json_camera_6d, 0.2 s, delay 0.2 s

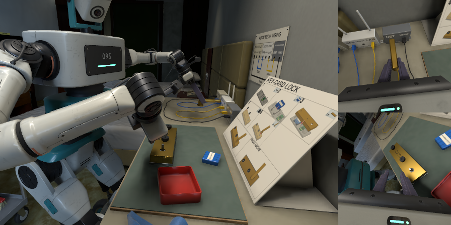R -65 59 611, -8 38 92, 49 82 -29, 42. L 176 -65 1033, 54 82 20, -9 29 -95, 21. Base. Camera 344, 4 -95 -30
{"right": {"position": [-0.065, 0.059, 0.611], "rotation": [0.870, -0.428, 0.246, 0.488, 0.822, -0.293], "gripper": 0.042}, "left": {"position": [0.176, -0.065, 1.033], "rotation": [0.840, -0.491, -0.232, -0.091, 0.294, -0.951], "gripper": 0.021}, "base": [0.000, 0.000, 0.000]}

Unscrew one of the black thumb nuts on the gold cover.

{"right": {"position": [-0.047, 0.044, 0.655], "rotation": [0.868, -0.285, 0.407, 0.467, 0.746, -0.474], "gripper": 0.042}, "left": {"position": [0.176, -0.066, 1.033], "rotation": [0.839, -0.492, -0.233, -0.092, 0.293, -0.952], "gripper": 0.012}, "base": [0.000, 0.000, 0.000]}
